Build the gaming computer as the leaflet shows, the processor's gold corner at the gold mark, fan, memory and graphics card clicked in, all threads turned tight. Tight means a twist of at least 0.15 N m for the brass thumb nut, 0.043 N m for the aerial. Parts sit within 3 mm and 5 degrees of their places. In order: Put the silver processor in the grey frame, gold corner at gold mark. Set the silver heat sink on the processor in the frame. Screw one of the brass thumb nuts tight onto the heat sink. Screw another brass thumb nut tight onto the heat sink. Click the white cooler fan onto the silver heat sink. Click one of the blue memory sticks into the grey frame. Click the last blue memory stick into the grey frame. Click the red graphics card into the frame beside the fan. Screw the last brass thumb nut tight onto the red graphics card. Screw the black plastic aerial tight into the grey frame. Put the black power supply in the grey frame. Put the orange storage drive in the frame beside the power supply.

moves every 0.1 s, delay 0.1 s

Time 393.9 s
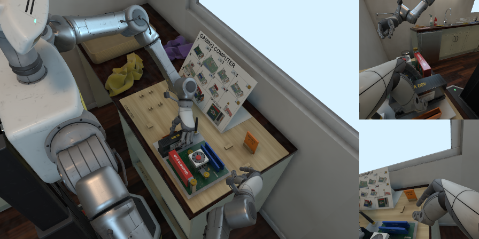C552 R555733374471564571592500538008t516533635i517568636m507547581r489543571e504673257 L496758426457586473450502587055t513484634i525414635m507414635r489413632e454660497

Rt494464499i505536499m497542549
Rt495467497i505530497m500562539
Ri507518497m502549518
Rm503526502
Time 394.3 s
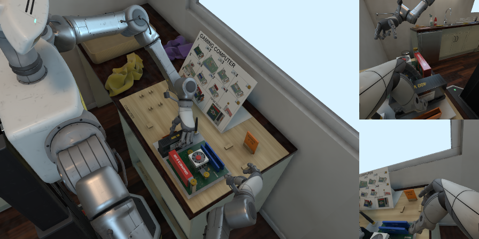C552 R555733374471564571592500538092t509495634i522609636m505598636r489543571e504673257 L496758426457586473450502587055t513484634i525414635m507414635r489413632e454660497

Rm501508499
hold
R500499503t501506501i500497501m500496500 L498492501
R503500507499500499500t501510501i500493501m500492500 L498479501
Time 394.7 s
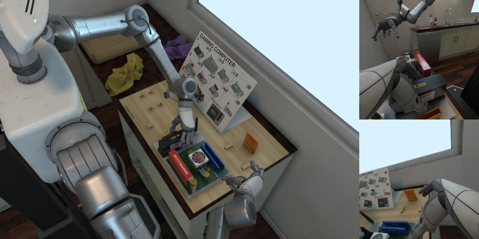C552 R555733374471564571592500538104t509491633i526612635m507612635r489543571e504673257 L496758425457586473450502587055t513484634i525414635m507414635r489413632e453659497

R506501512498499498500t502512500i500490500m500489500 L496465503499498500500
R509502516498498498500t502511500i500490499m500489500 L492453506499494501500
R511504520497497498500t502510500i500491499m500490500 L484449515499487502500
R513504523496497497500t502510500i500491500m500490500 L474452524497479504500
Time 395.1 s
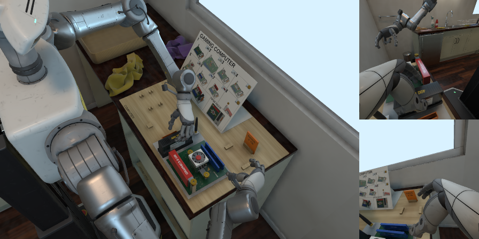C552 R559735379471566569592499540078t511505634i526599635m507599635r489543571e511674263 L494742427459586471445502584055t513484634i525414635m507414635r489413632e447644506

R515504526496497497500t502510500i500491500m500490500 L465464531495473505500
R515504528496497497500t502511500i500490500m500489500 L461477535495470505500
R516504528496497497500t502510500i500490500m500489500 L462489538494469504500
R517505528496497496500t501509500i500489500m500489500 L466496540494467504500
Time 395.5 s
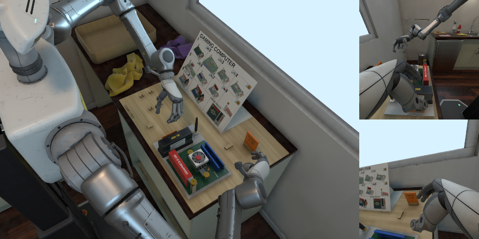C552 R565737390470571564589498545052t513518634i526587635m507585635r489543571e521674274 L481729440469582452417502556054t513484634i525414635m507414635r489413632e416638522

R518505529496497496500t501508500i500489500m500489500 L472500543493467503500
R518505528495497496500t501506500i500494500m500495500 L478502547493468502500
R517505528495497496500t500502500i500496500m500496500 L483504551493468501500
R517505527496498497500t500502500i500497500 L488506553493467501500
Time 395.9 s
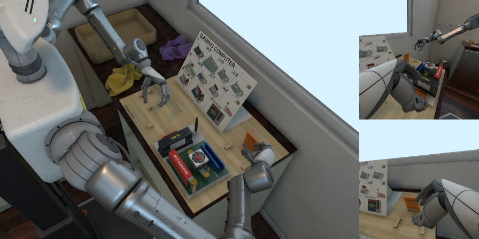C552 R574740402470576558587496549031t515528634i526576635m507574635r489543571e531673288 L472728458494576435401502512054t513484634i525414635m507414635r489413632e381645524

R516505525497498497500t500503499m500497499 L493508556494467500500
R514504523497498497500t500499500i500499500m500499500 L498508558494467499500
R512504520497498497500t500501500i500499500m500499500 L501509559494467498500
R510503515497498497500t500508499i499495499m500496499r500500498 L503509557495469498500
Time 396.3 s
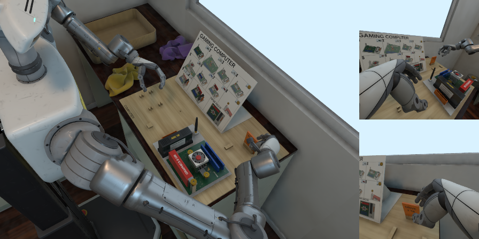C552 R580743413471579553585495553028t515529634i526573635m507572635r489543571e537671301 L472730482525569432406500466054t513484634i525414635m507414635r489413632e357658517

R508502511t500499500i500499500m500501500r500500501 L503509550496472498500
R506501508499500498500t500498501r500500501 L503507538497478497500
R503500504499500499500 L501505524498485498500
R501499501i500501500 L500503511
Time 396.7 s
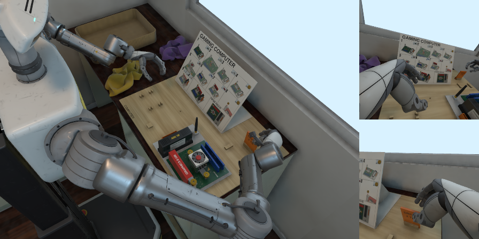C552 R583745418473582551584494554027t515529634i525571635m507572635r489543571e539670306 L474733501549564441423500436054t513484634i525414635m507414635r489413632e347671508

hold
hold
hold
L499499499
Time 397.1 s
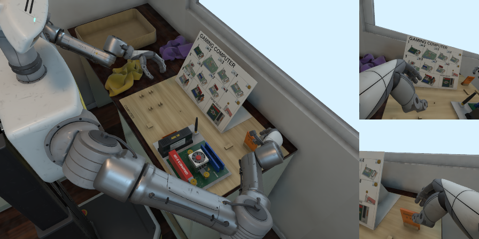C552 R584744418473582550584495554027t515529634i525572635m507573635r489543571e539670306 L474733503551564443426500433054t513484634i525414635m507414635r489413632e347672508

hold
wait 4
R499499498 L500499498
hold
hold
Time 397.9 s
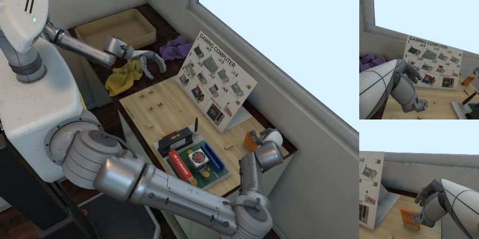C552 R584744418473582550584495554027t515529634i525572635m507573635r489543571e539670306 L475733502551564443426500433054t513484634i525414635m507414635r489413632e347673508

hold
R497506503
R495513507
R493518510
R493518511500501500500e494518514
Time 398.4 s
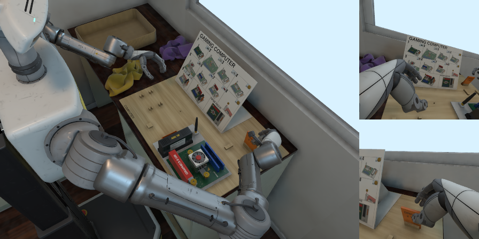C552 R583748420472582550584495554027t515529634i525572635m507573635r489543571e538675309 L475733502551564443426500433054t513484634i525414635m507414635r489413632e347673508

R493516509e494517513
R495511506e495513510
R498506502501501500500e498507506
hold
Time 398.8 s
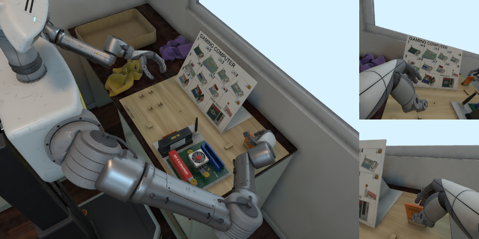C552 R580754424473582551584495554027t515529634i525572635m507573635r489543571e536680312 L475733502551564443426500433054t513484634i525414635m507414635r489413632e347673508

L499499499
hold
Rt500503500i500499500m500499500
Rt501506500i500496500m500495500
hold
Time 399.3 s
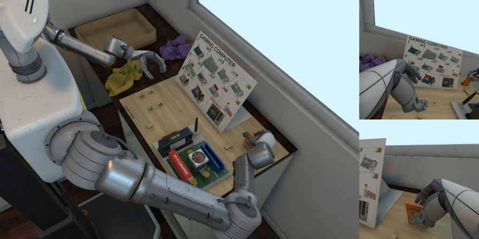C552 R581755424473581551585495553025t515530634i525572635m507572635r489543571e536680312 L474733502551564443426500433054t513484634i525414635m507414635r489413632e347673508

Rt501505500i500496500m500495500
Rt501504500i500496500m500495500
Rt501504500i500496500m500495500
Rt501504500i500496500m500495500
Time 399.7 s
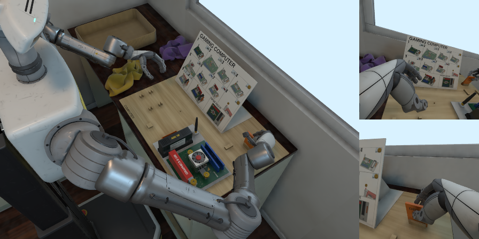C552 R581755424473581551585495553012t516537634i525566635m507565635r489543571e536680312 L474733502551564443426500433054t513484634i525414635m507414635r489413632e347673508

Rt501504500i500495500m500495500
Rt501504500i500495500m500495500
Ri500495500m500499500
Rt500502500i500499500m500499500
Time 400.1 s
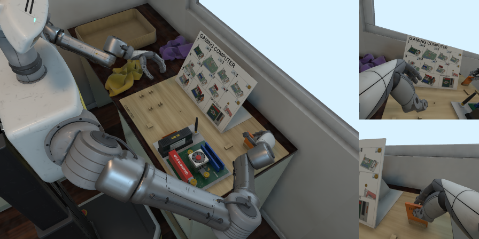C552 R581755424473581551585495553005t517540635i526561636m507560636r489543571e536680312 L474733502551564443426500433054t513484634i525414635m507414635r489413632e347673508

Rt501509497i499497499m500496498r500500499
R499499500t502516494i498494497m500492496r500500497
Rt502519492i498491496m499490495
Rt502518493r500500497
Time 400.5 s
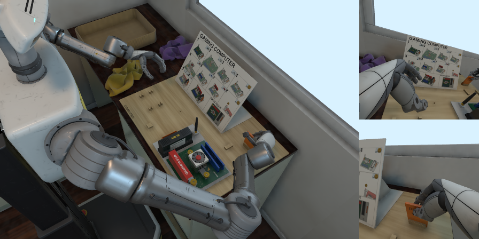C552 R580755424473581551585495553002t517542634i525561635m507560635r489543569e536680312 L474733502551564443426500433054t513484634i525414635m507414635r489413632e347673508

Rt502518493r500500497
Rt502518494r500500497
Rt502518494r500500497
Rt501518493r500501497
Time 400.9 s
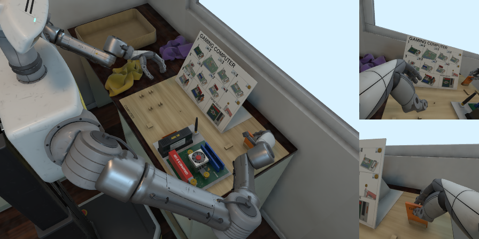C552 R580755424473581551585495553002t517542634i525560635m506559635r489543566e536680312 L474733502551564443426500433054t513484634i525414635m507414635r489413632e347673508

R499497499t501518493r500501497
R499486499t501518493r500501497
R497473499500499500500t501518493
R483464502500491500500t501518493r500501498
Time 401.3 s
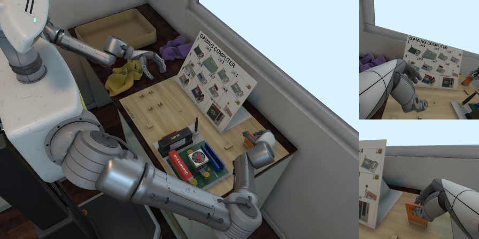C552 R580751424473581551585495553002t517542634i525560635m506559635r489545562e537677310 L475733503551564443426500433054t513484634i525414635m507414635r489413632e347673508

R467461505500483500500t501518493
R454462507500477500500t501518493r500502499
R447467508499473500500t501518493
R444471509499471500500t501518493
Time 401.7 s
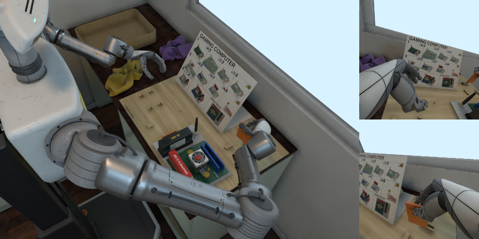C552 R565736426462582543569494573002t517542634i525560635m506559635r489546560e545656311 L474733502551564443426500433054t513484634i525414635m507414635r489413632e347673508

R444473509499470501500t501518493
R442476509499469501500t501518493
R440479509499468501500t501518493
R438485510499468501500t501518493e501461557
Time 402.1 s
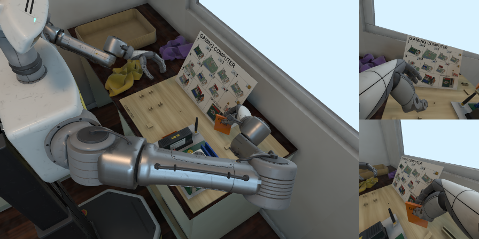C552 R541726430448582523532494595002t517542634i525560635m506559635r489547560e550633327 L475733503551564443426500433054t513484634i525414635m507414635r489413632e347673508

R438489510499468501500t500518493e497472559
R436495510499467500500t500518493e493481562
R436500511499467500500t500518493e489489565
R437510510499468500500t500518493
